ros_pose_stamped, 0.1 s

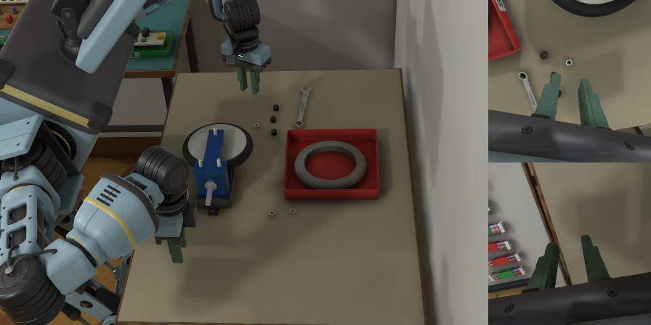R 358 -339 168, 0 0 -100, 1 100 0, 30. L 445 222 140, 0 -1 -100, -88 47 0, 24. Base. Camera 679 -1379 1322, -12 74 -66, 99 9 -9
right_pose: {position: {x: 0.3585, y: -0.3393, z: 0.1680}, orientation: {x: -0.007, y: -1.000, z: 0.000, w: 0.001}}
right_gripper: {position: 0.0297}
left_pose: {position: {x: 0.4454, y: 0.2223, z: 0.1396}, orientation: {x: 0.515, y: -0.857, z: 0.003, w: 0.001}}
left_gripper: {position: 0.0238}
base: {forward: 0.0000, left: 0.0000, turn_left: 0.000}

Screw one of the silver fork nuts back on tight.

right_pose: {position: {x: 0.3587, y: -0.3395, z: 0.1675}, orientation: {x: -0.007, y: -1.000, z: 0.000, w: 0.002}}
left_pose: {position: {x: 0.4498, y: 0.2347, z: 0.0960}, orientation: {x: 0.709, y: -0.706, z: 0.003, w: 0.001}}
base: {forward: 0.0002, left: 0.0001, turn_left: 0.000}
